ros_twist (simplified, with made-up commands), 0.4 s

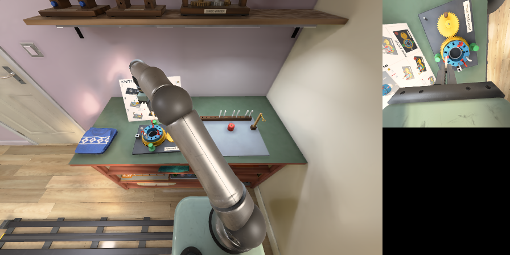R 561 379 238, 0 0 -100, -99 14 0, 4. Base. Head 0 50. Camera 10 150 724, 64 0 -77, 0 -100 0

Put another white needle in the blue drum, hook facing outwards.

twist: {linear: {x: -0.047, y: 0.155, z: -0.102}, angular: {x: 0.00, y: 0.00, z: -0.67}}
gripper: {position: 0.000}
cmd_vel: {linear: {x: 0.000, y: 0.000}, angular: {z: 0.000}}
head: {pan: 0.00, tilt: 0.00}
